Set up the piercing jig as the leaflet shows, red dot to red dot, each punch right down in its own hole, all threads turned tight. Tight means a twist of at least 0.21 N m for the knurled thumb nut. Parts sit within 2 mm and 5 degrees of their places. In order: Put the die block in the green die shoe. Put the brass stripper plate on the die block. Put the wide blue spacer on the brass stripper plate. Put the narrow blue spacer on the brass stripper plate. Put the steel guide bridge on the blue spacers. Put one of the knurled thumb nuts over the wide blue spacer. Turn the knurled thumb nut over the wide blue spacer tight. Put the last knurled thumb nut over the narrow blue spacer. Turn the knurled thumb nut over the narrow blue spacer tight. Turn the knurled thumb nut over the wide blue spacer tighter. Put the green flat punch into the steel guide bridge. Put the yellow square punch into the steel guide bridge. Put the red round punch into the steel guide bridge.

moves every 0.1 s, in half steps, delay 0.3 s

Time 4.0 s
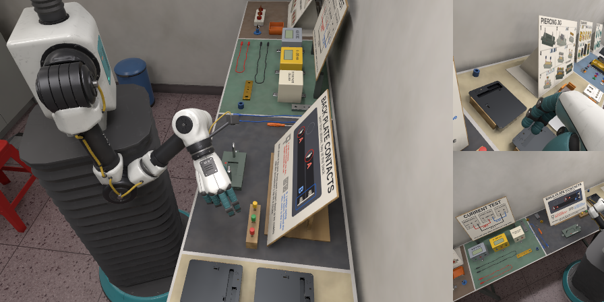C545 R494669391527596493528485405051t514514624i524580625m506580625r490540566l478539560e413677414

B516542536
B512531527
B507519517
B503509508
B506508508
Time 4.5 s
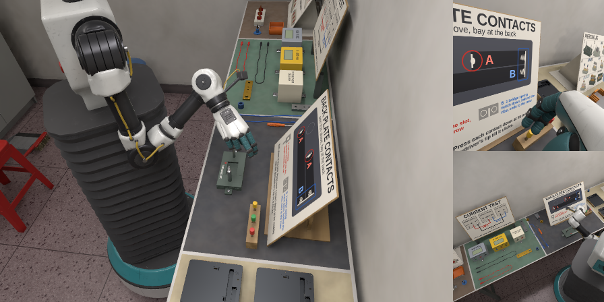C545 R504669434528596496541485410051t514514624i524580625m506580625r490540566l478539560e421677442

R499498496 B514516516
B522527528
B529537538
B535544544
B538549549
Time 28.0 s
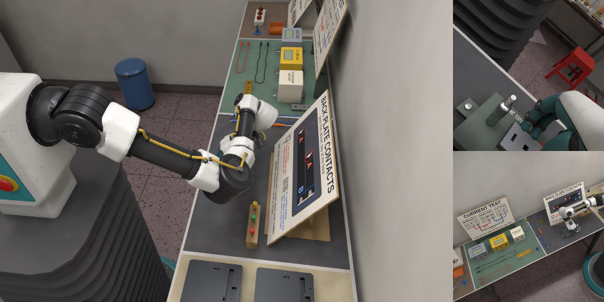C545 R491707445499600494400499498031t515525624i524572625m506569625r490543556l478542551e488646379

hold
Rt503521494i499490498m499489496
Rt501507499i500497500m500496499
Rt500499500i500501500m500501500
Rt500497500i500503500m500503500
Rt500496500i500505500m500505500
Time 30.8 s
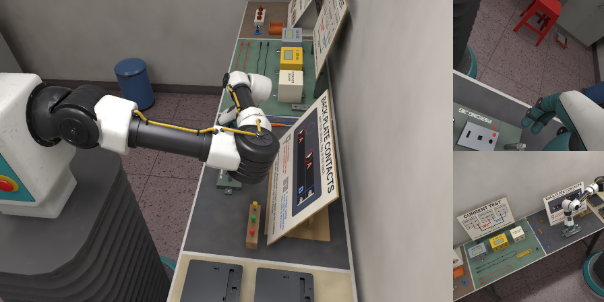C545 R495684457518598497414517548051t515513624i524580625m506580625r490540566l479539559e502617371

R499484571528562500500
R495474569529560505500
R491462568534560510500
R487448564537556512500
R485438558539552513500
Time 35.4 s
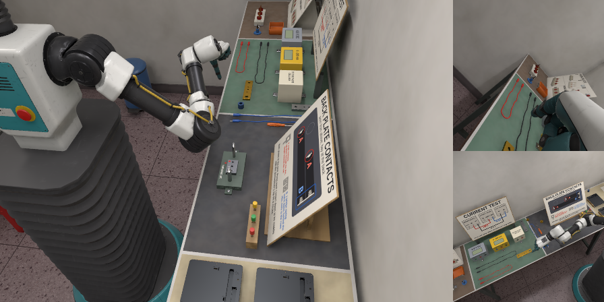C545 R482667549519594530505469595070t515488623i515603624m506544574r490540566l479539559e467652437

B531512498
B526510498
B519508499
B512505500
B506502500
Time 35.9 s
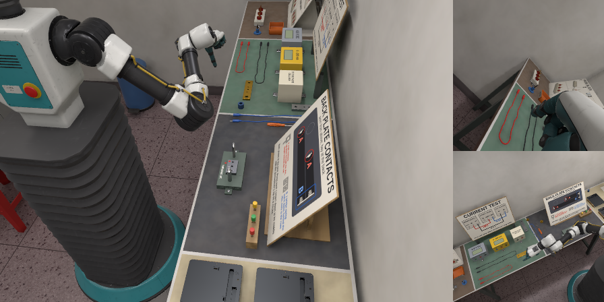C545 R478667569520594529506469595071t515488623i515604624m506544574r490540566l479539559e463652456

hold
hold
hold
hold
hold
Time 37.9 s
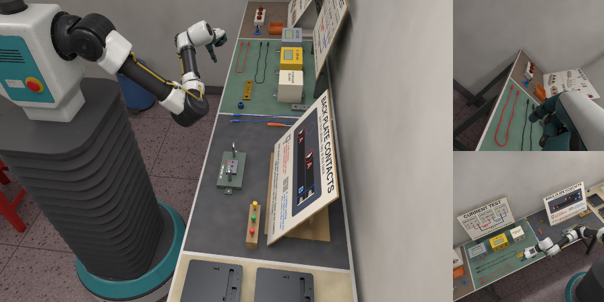C545 R481669573521594525524470592048t515504623i515590625m506544574r490540566l479539559e457657463

R542520493498560512500t500504491i501497494
R540520492498560512500t499500498i500501500
R540520492498558512500t499504498i500497499m500500499r500500499l500500499
R539520494498558512500t500503498i500499500m500499500r500500501l500499500
R541520495497558514500t500504499i500496499m500500499r500500499l500500499
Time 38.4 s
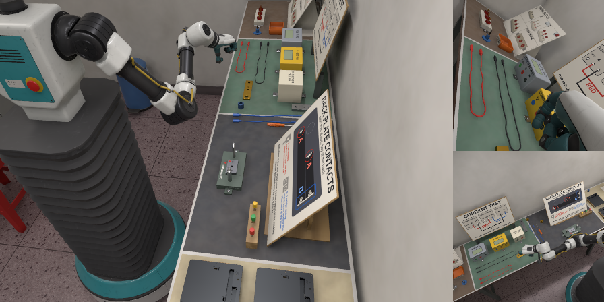C545 R492675570519597514570477567031t516514609i516577608m506544574r490540566l479539559e447663475

R542520493497558514500t501500499i500501500m500500501r500500501l500500501
R540520492497558514500
R539520491497556514500
R536524492498550512500
R531530493499542511500
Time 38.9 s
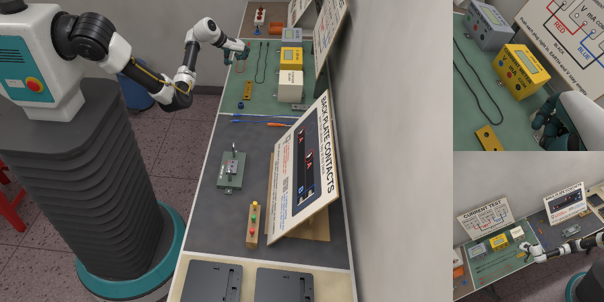C545 R502681568510599504597489523027t516518607i516576607m506544574r490540566l478539560e444661490

R521536495498532508500
R514540496499522506500
R506548497501512503500
R504554497500506500500
R499564497500504500500
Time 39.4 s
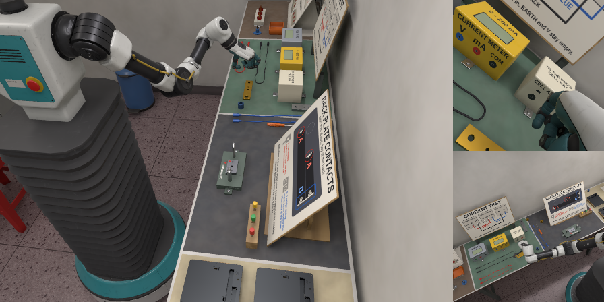C545 R510691567501600500599499488028t516517606i516576607m506544575r490540567l478539560e444656501

R498564499
R496558498
R499546497
R499524497
R496506498
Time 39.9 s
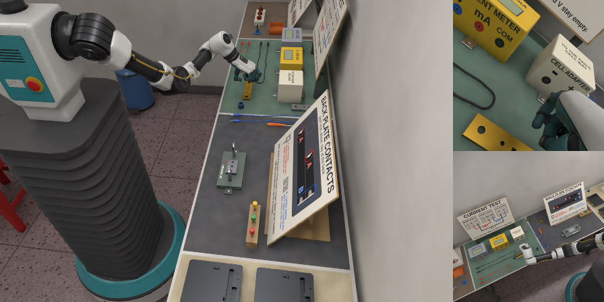C545 R510708567500600500599500484028t516517606i516576607m506544575r490540567l478539560e441656503

hold
R496496498
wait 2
R499494497
hold
R500496496
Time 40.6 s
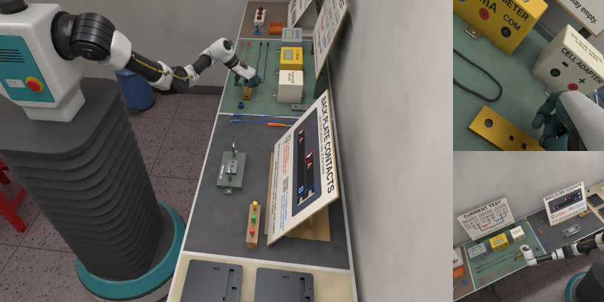C545 R510711567500600500599500484028t516517606i516576607m506544575r490540567l478539560e440656503

R499496497
hold
hold
R499508497
R502518496
R499522497
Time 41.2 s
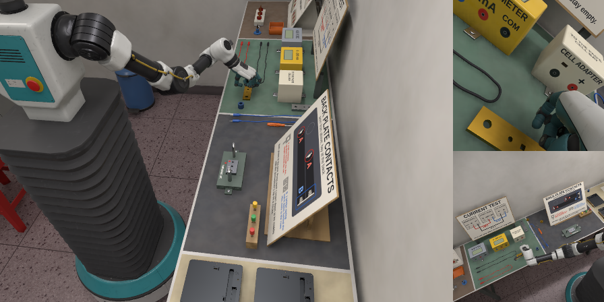C545 R511711567500600500599500484028t516517606i516576607m506544575r490540567l478539560e440656503

R499518497
R498510499
hold
hold
hold
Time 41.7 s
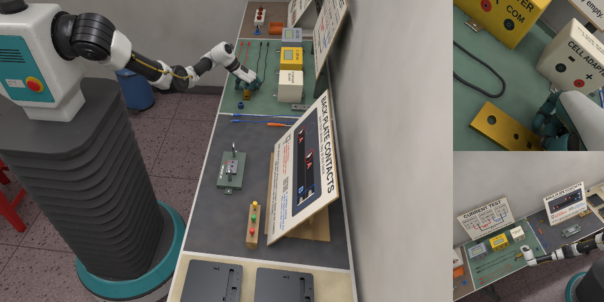C545 R511717566500600500599500484028t516517606i516576607m506544575r490540567l478539560e440656504

Rt500505500i500495501
hold
hold
Ri501495500
Rt501501500i501495500
Rt501500500i500495500
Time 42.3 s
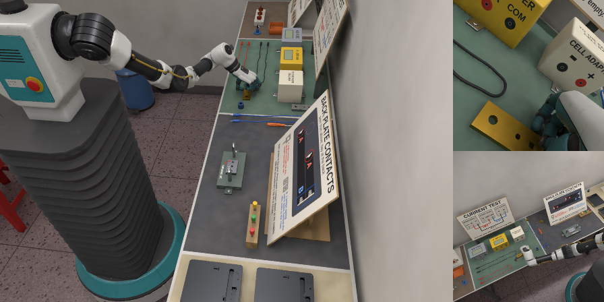C545 R511716566500600500599500484021t516522606i517572608m506544575r490540567l478539560e440656504

Rt500499500i500499500
Rt500504499i501496498m500500498r500500498l501500499
Rt500508498i501492497m500500497r500500497l501500497
Rt501511497i502490496m500500497
R496490498t501509497m500500497r500500497l501500497
R496480498t501511497i502488496m500500497r500500497l501500497
R498466499m500500497
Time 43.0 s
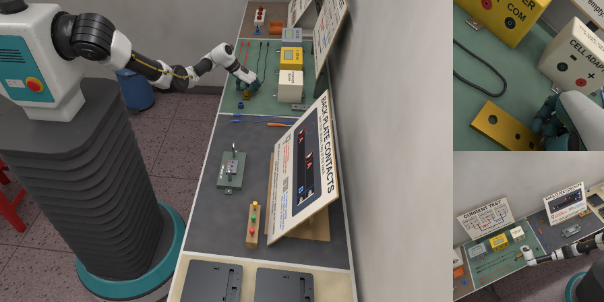C545 R511717566500600500599500484018t517523606i517568607m506544572r490540564l479539558e440656504

R501452498m500500497r500500497l500500498
R499456497m500500497l500500498
hold
Rm500500497r500501497l500501498
R498494499
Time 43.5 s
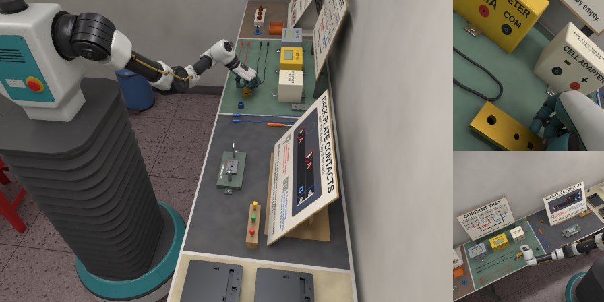C545 R511710566500600500599500484017t517524607i517568608m506544567r490540560l479539554e441656502

hold
Rm500501498r500501499l500501499
R496488498
R497464496
R499434497r499501499l500501499
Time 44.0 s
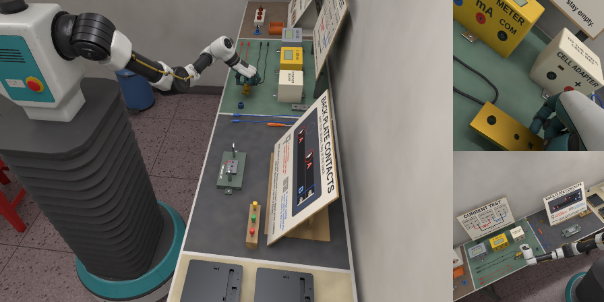C545 R511709566500600500599500484017t517524607i517568608m506544564r490541557l479540552e441656502

R496404495501498498500
R489392492502496496500
R473400479505490491500
R457422466510486485500
R443440454512480481500
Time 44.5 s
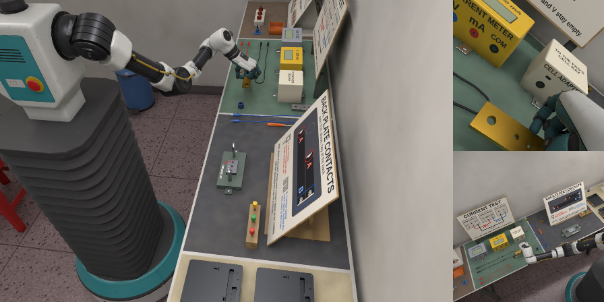C545 R511695566501600501599499485018t517524607i517568608m506545563r490542556l478542551e444656499

R432448444514476478500
R426456439514472478500
R420456433512470481500
R420454433510470485500
R431460443507476490500
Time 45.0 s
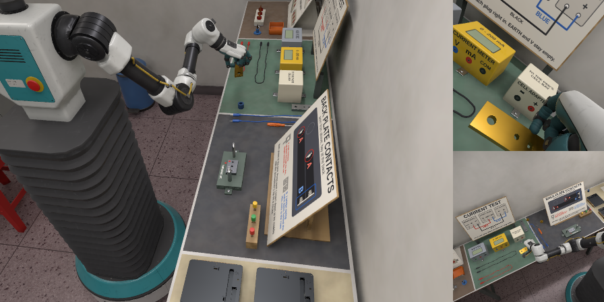C545 R496677554518597514598482503018t517524607i517568608m506545563r490542556l478542551e444665474

R448470461504482493500
R473484483
hold
hold
hold
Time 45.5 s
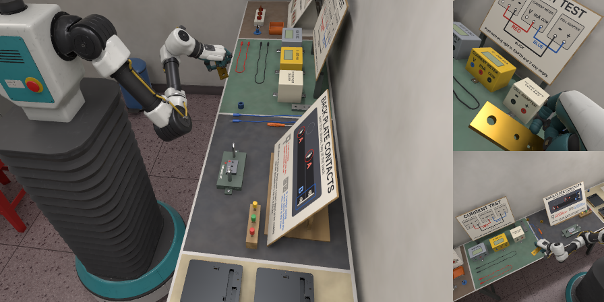C545 R482669542523595523594472520018t517524607i517568608m506545563r490542556l478542551e444665453

hold
hold
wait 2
B500500499
B498499491
B494499478
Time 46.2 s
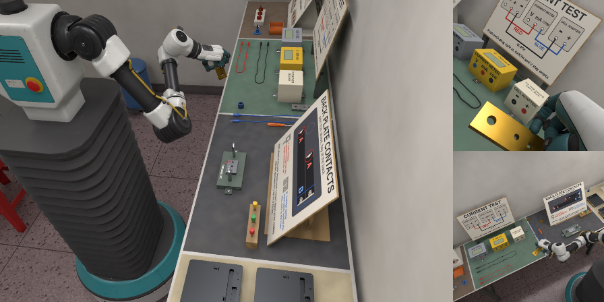C545 R482669542523595523594473520018t517524607i517568608m506545563r490542556l478542551e445665453

R496496498 B490498464
B487498451
B484497439
B481497431
B480497428
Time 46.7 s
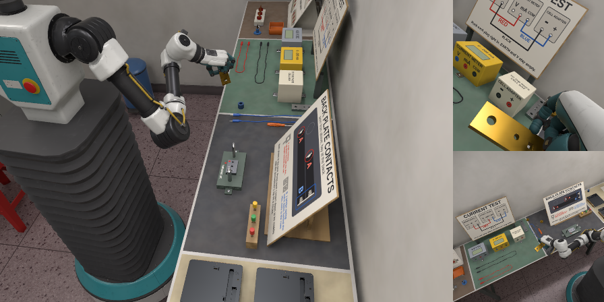C545 R490669522525595520596473508018t517524607i517568608m506545563r490542556l478542551e443665441

B480497426
B481497428
B483497434
B485497443
B488498454
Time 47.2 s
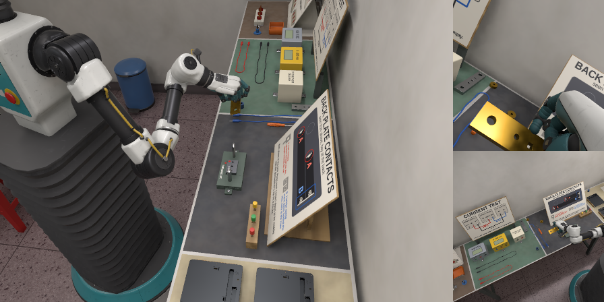C545 R499669478529595513595473485018t517524607i517568608m506545563r490542556l478542551e432665409

B491498468
B495499482
hold
hold
hold
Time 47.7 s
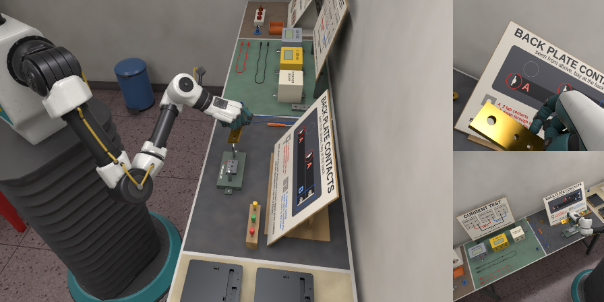C545 R498669451531595509592473471018t517524607i517568608m506545563r490542556l478542551e422665393

hold
hold
hold
R490512494498496510500
R482532489497490520500
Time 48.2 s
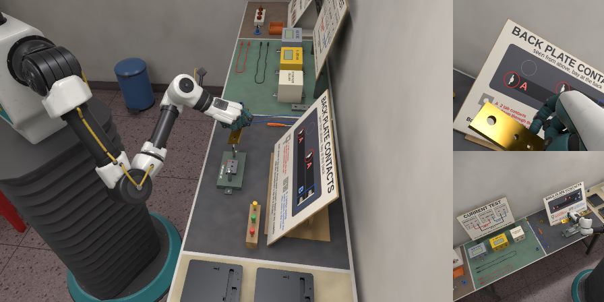C545 R499669451531595508592473471018t517524607i517568608m506545563r490542556l478542551e422665393

R473552481495484532500
R467564475493482538500
R471566479493484532500t500512495r500501500
R480560489495490522500
R488548498496494512500
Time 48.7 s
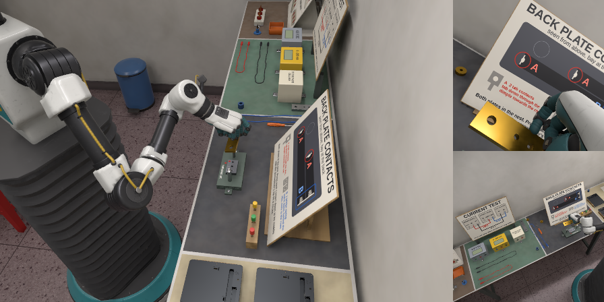C545 R493680447510599507598491481018t517524607i517568608m506545563r490542556l478542551e428654378

R494538504
R498520504
hold
hold
hold
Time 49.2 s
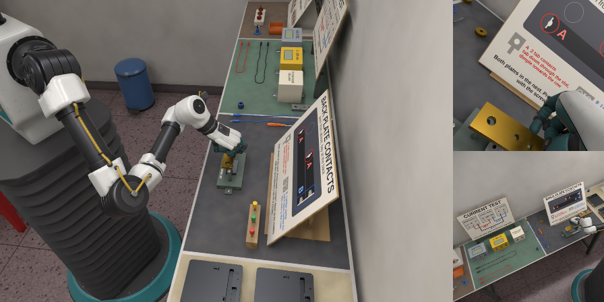C545 R490693445499600505599502486018t517524607i517568609m506545563r490543556l478542551e424656378

R504498502502502498500
R506500502
R504508502
R500518504
R498524504
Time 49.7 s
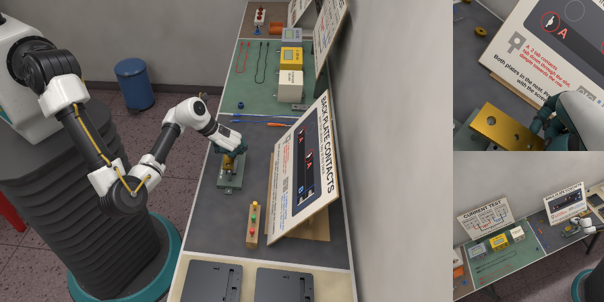C545 R491693445500600506599501485018t517524607i517568608m506545563r490543556l478542551e424656377

R498526502
R498528502
R498534502
R500538502
R500534502
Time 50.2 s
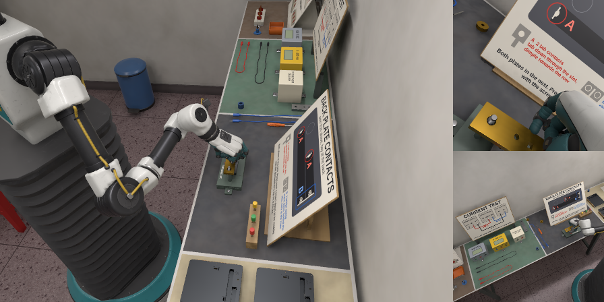C545 R491700445500600506599501486018t517524607i517568608m506545563r490543556l478542551e419660381

R498522502
R498514502
hold
hold
R498502500t500508497i501491496
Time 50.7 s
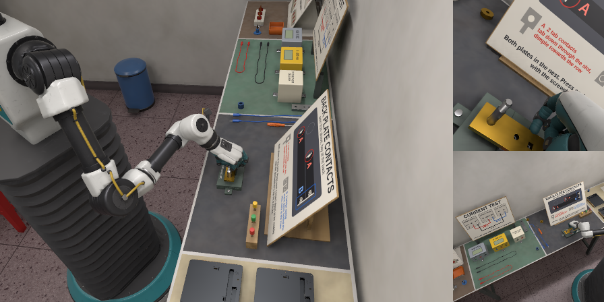C545 R491709445500600506599501485018t517524607i517568609m506545563r490543556l478542551e414664384

Rt500503499i500497499
R498500500500502500500t500499500i500501500
Rt500496500i500503500
R500500502t499494501i499505500
Rt497492501i499509499m500499505r500499502l500498504
Rt499496499i499506499m500498507r500498506l500499503
Rt500499499i500503499m500499509r500499504l501498506
Rt501501499m500500506r500499503l500499504
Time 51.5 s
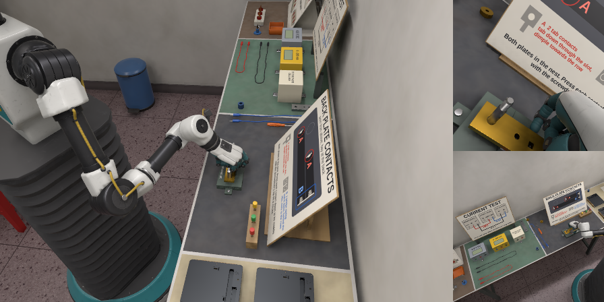C545 R491709445500600506599501485025t516519607i516572609m506545563r490543556l478542551e414664385

Rm500501504r500500502l500500504
Rr500500502l500500502
Rr500500502l501500502
Rm500500501r500500502
R498492500r500500502l501499502
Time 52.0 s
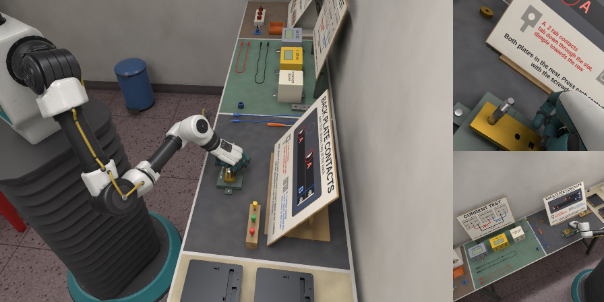C545 R491709445500600506599501485029t516517607i516577607m506544573r490541563l478540558e414664385

R498470500r500500502
R498440502
R500412502r500499501
R500396506500496500500
R501404522500486496500
R501424536498478492500
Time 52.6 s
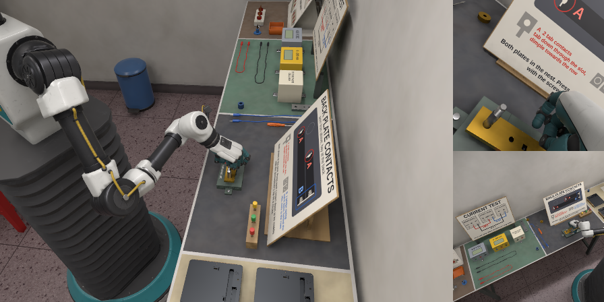C545 R491701445500600506599501485029t516517607i516577607m506544574r490541565l479539560e420659380

R499454530498484494500
hold
R498498504500498500500
hold
R500498502
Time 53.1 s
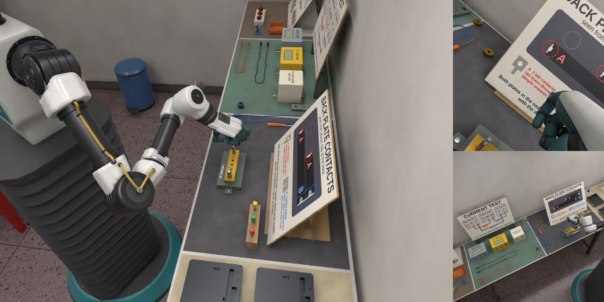C545 R492682450504600506600496496029t516517607i516577607m506544574r490540566l479539560e429653378

hold
hold
hold
R500498506
hold
hold
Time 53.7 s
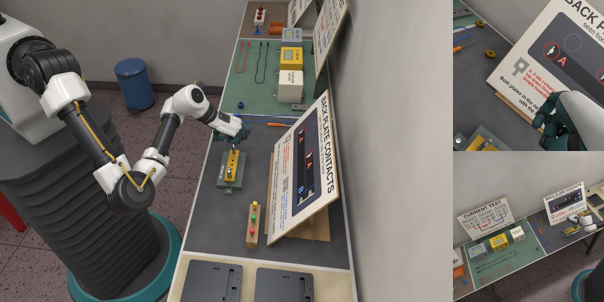C545 R492683450504600506600496497029t516517607i516577607m506544574r490540566l479539560e429652377

R498498502
hold
Rt500500501i500500502m500500501
Rt501496508i500507510m500501511
Rt503487515i502518516m499514534
Rt499477515i504524513m499536546
Rt498477508i506519506m501557537
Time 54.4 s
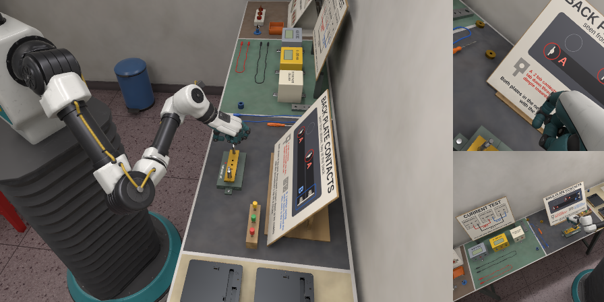C545 R492683450504600506600496497029t516517607i516577609m506544575r490540566l479539560e429653378

Rt498485502i506509501m501544517
Ri504503500m501526502
Rt500497499i502501500m500512499
hold
hold
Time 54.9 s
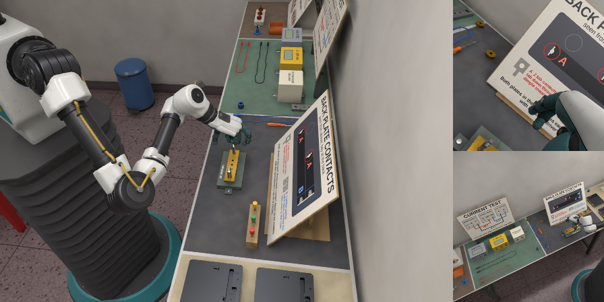C545 R492683450504600506600496497096t516490623i523605624m506598626r490540566l479539560e429653378

Rt499499500
R501496516500492496500t499518502i500484501m500487500
R501494538500476490500
R504494566500460486500i500487500m500487500
R505492586497446480500t500510500i500489500m500488501
